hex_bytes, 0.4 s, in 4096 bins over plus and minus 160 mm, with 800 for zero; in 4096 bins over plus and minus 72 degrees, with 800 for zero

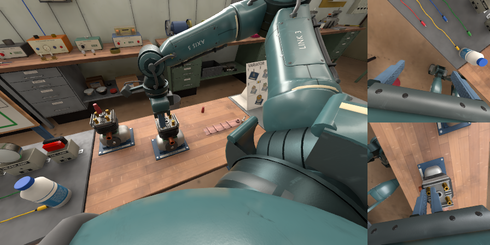R -78 318 318, 0 100 -1, -32 1 95, 10. L -532 238 -57, 0 100 0, 61 0 79, 110. Base. Head -40 45. Camera 497, 0 71 71, 100 0 0

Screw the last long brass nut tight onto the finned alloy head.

8008008007FF80176BC4E800800800800800800000800800800800800
